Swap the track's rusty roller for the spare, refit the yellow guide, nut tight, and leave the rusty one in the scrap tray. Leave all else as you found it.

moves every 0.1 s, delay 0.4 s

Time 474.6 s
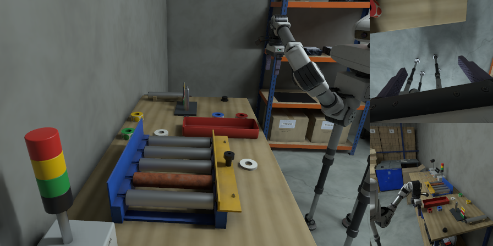C524 R610579577500600499495501600110e619564498

hold
R500499500
R500495500e500495500
R500490500e500490500
R500485500e500485500
R500481500e500482500
R500477500e500479501
R500475500e501477501
R500476500e501477501
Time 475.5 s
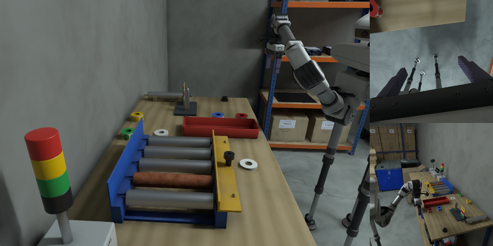C524 R610577577500600499495501600110e619562498

R500479500e500479500
R500480500e500480500
R500481500e500481500
R500482500e500481500
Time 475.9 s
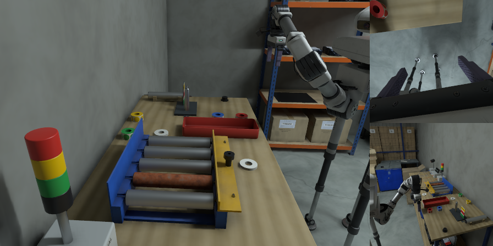C524 R610569576500600499495501600110e620553498

R500480500e500480500
R500480500e500480500
R501481500e500480500
R500480500e500480500
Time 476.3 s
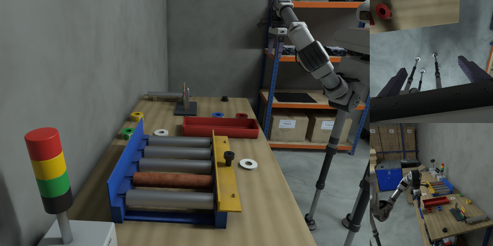C524 R610558576500600499495501600110e620544498

R500480500e500480500
R500481500e499481500
R500480500e500480500
R500480500e500480500
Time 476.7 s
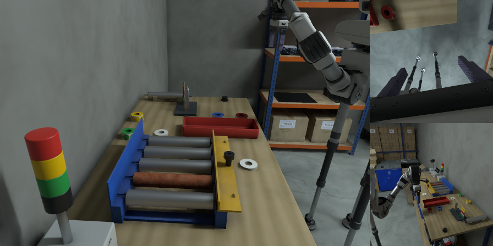C524 R610551576500600499495501600110e620536498

R500481500e500480500
R500481500e500480500
R500481500e500480500
R500480500e500480500
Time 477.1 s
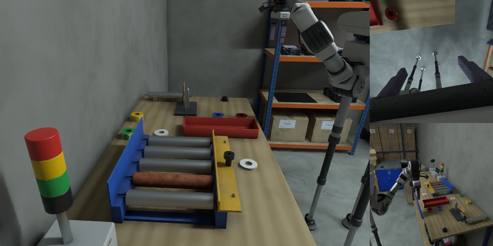C524 R610541576500600499495501600110e620527498

R500480500e500480500
R500480500e500480500
R500480500e500480500
R500481500e499480500
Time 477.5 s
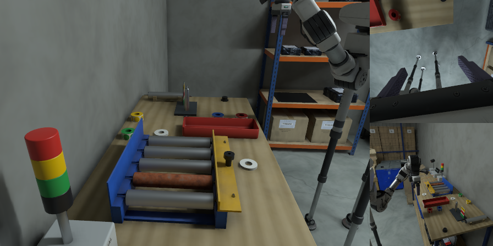C524 R610533576500600499495501600110e620518498

R500485500e499481498
R500490500e499487498
Re500494499
hold
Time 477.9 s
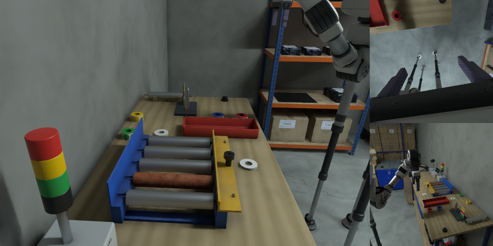C524 R610524576500600499495501600110e620510498

hold
hold
hold
B504501500
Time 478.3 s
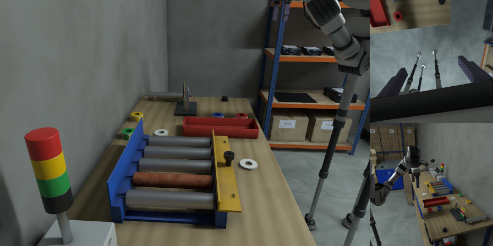C524 R610519576500600500495500600110e619504497

B513504500
B526507500
B538510500
B548513500
B555515500
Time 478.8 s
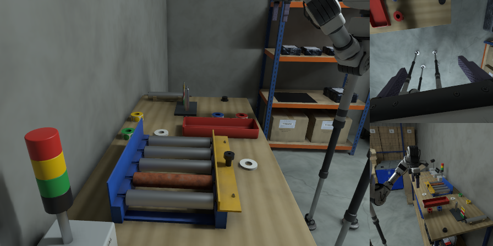C524 R610519576499600499495501600110e619504497

B560517501
B562517501
B561517500
B558516500
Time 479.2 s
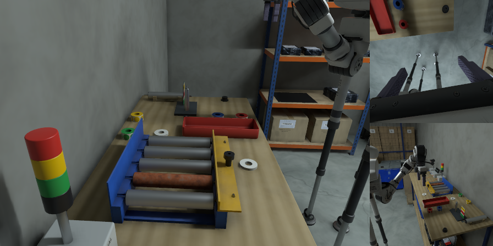C524 R598519572499600499495501600110e604504492

B553515500
B545512500
B535509500
B523506500
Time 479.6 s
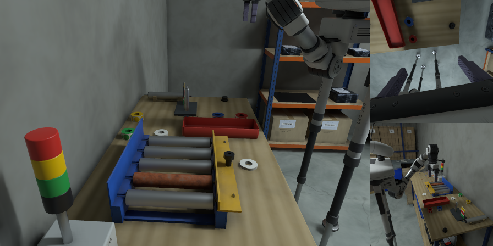C524 R569519562500600499495501600110e579504484

B511503500
hold
hold
hold
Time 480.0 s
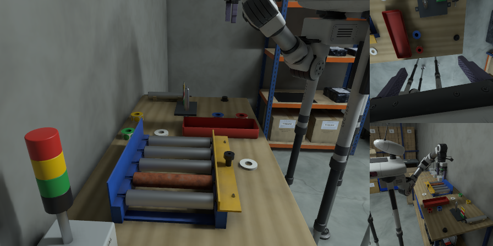C524 R549520556500600500495500600110e559504477

hold
hold
hold
R499508485500499500460
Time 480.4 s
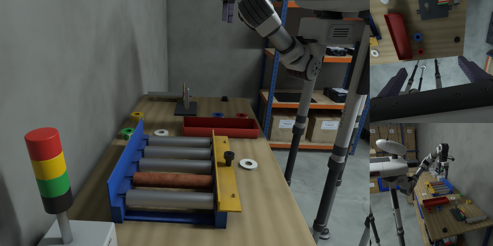C524 R547519555500600499495501600110e556504476

R497517468500498500460
R495522456500498500460e511522460
R495524453500498500500e517523457
R496525452500497500500e521524457
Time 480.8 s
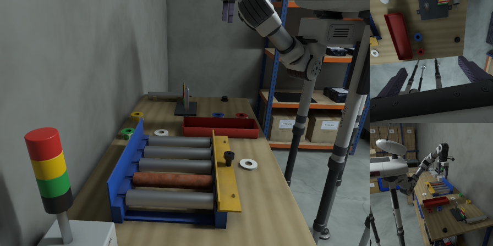C524 R547519555500600499495501600110e556504476

R496525452500497500460e526522459
R495525451499497500463e539512460
R496525451499498500500e549505462
R496525452500498500500e551504467
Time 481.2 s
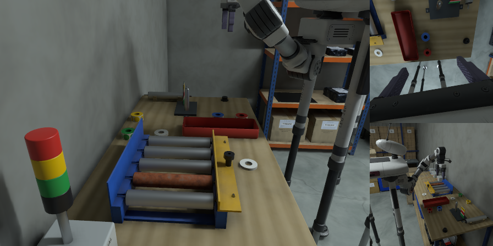C524 R545528538499600500492500600098e561513460

R495525452500497500500e548507472
R495525452500497500500e548506477
R496525452499497500500e542510481
R496525451499497500500e541508485
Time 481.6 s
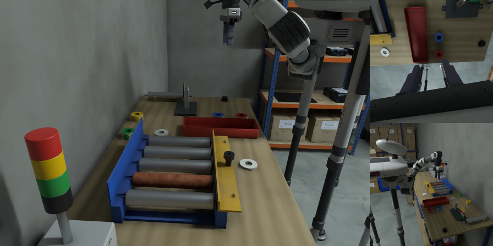C524 R543539517499600499488500599046e576520443

R495526451500498500500e538510487
R495525451500497500500e538505491
R495525452e532508493
R496525452499497501500
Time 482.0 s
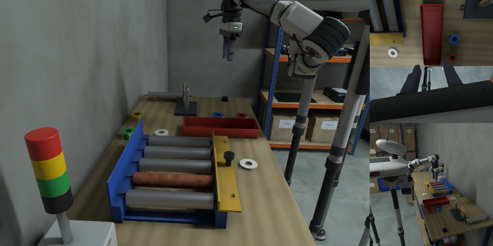C524 R541550497500600500484500599046e596523432

R495525452499497501500e523512495
R495525451499497500500e523503498
R496525451499497500500e518507498
R496526451500497500500e513515496
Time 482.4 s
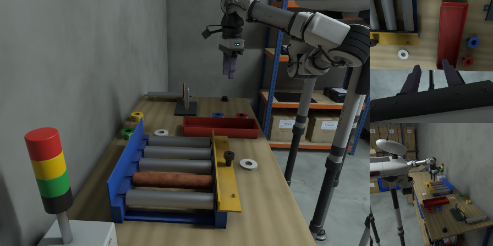C524 R539561475500600500480500598046e612527428

R495526451500498500500
R495525452499498500500
R495525452499497500500
R495526452499497501500
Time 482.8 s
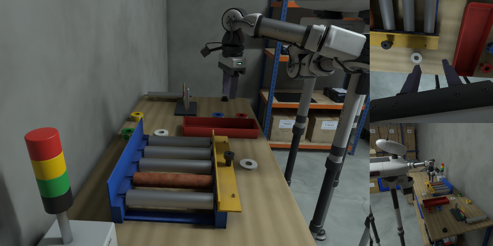C524 R537572455500600499476500597046e621531426

R495525453500497501500
R496520461
R497515471499498500500
R498508484
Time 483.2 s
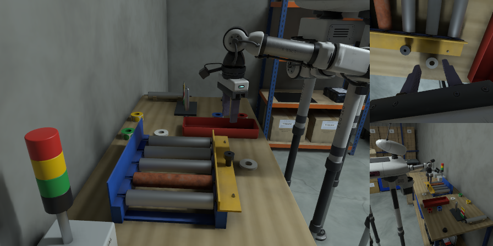C524 R535583434500600500473500596046e624539424

hold
hold
R500500501
hold
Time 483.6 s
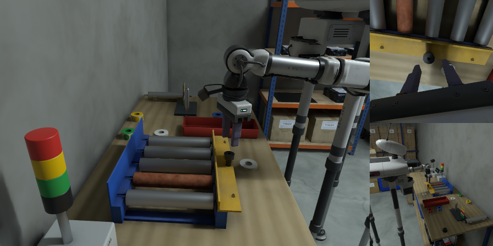C524 R533592417500600500469500595046e623545423

hold
R500508501500505500500
R501517502500509500500
R501526502500509500500
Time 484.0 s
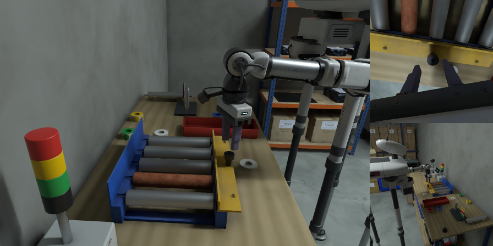C524 R533593415500600499469501595046e623545423

R501528502500507500490
R500524501
R500517500
R500509500
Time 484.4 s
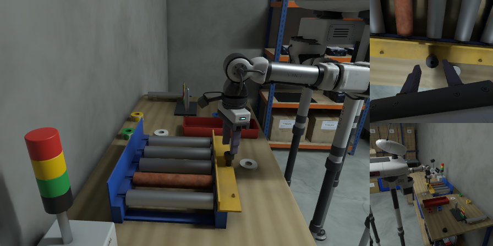C524 R533597416500600499475501597046e623547423

hold
hold
R500500500500500500464
hold
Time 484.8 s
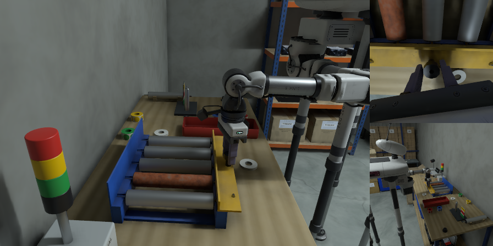C524 R533607416500600499482500598036e624552423

R500500500
hold
hold
hold
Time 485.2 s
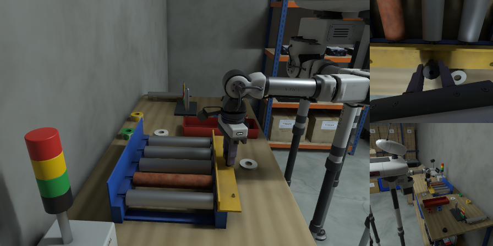C524 R533607416500600499481501598030e624552423

R500500500500486500500
R500500500500471500500
R500500500500459500500
R500500500500451500500
R500500500500447500500
R500500500500446500500
R500500500500446500500
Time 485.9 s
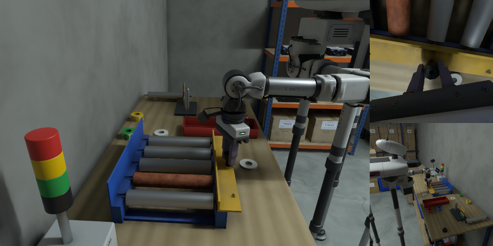C524 R533607416500600499462500592029e624552423

R500500500500446500500
R500500500501446500500
R500500500501447500500
R500500500501447500500
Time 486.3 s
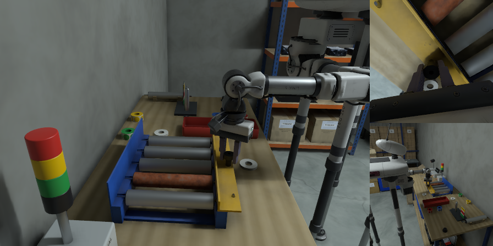C524 R533607416500600499409500541029e624550423

R500500500501446500500
R500500500501446500500e500499500
R500499500501446500500
R500499500501446500500
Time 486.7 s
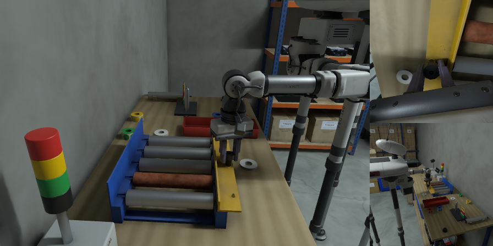C524 R533607416500600499407500463029e624548423

R500499500501446500500
R500499500501446500500
R500499500501446500500
R500499500501446500500
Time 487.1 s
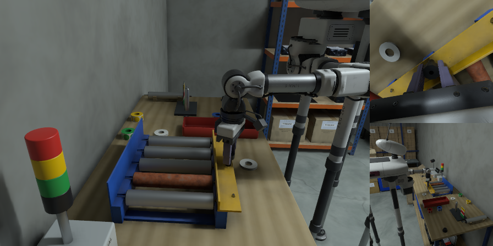C524 R533607416501600500461500408029e624547423

R500499500501446500500
R500499500501447500500e502496501
R500499500501447500500
R500499500501446500500
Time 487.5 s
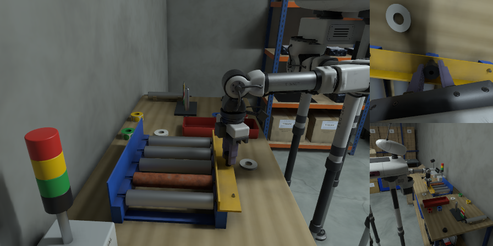C524 R533607416500600500539500408029e624544423

R500499500500446501500
R500499500500446501500e501494501
R500499500500446501500
R500499500500446501500
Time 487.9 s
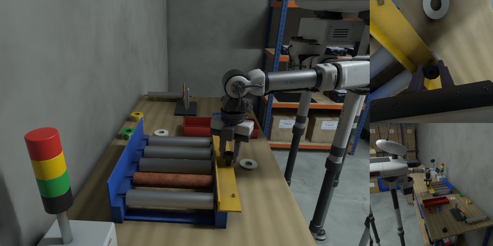C524 R533607416500600500593500464029e624542424

R500499500500446501500
R500499500500447500500
R500499500500450500512
R500499500500467500500
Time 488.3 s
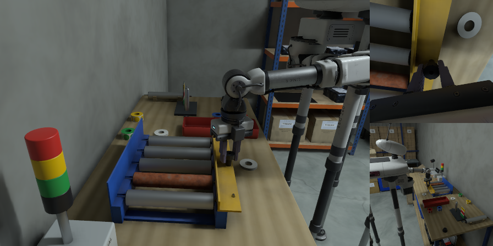C524 R533607416500600500595500532029e623538424

R500499500500485500500
hold
hold
hold
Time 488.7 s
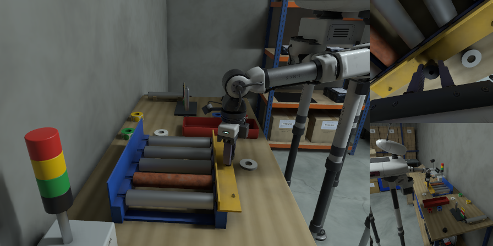C524 R533607416500600500535500593029e623534425

hold
hold
hold
R500500500500523500500e502508498
